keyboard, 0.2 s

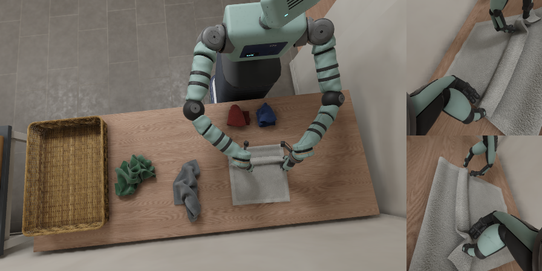R 189 1149 78, -24 95 18, 76 30 -58, 21, tips 13 22 105, 18 57 105, 3 56 105. L 399 1149 93, 7 95 30, 22 -31 92, 21, tips 12 -23 104, 18 -56 105, 4 -56 105. Base. Camera 1186, -1 98 20, 100 1 0

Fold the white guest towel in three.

R> d2 r11 s1 k2 l2 z5 thumb 0 -2 0 index 0 1 -1 middle 0 2 -1 L> a1 r11 s3 k3 j1 z6 thumb 0 2 0 middle 0 -2 0
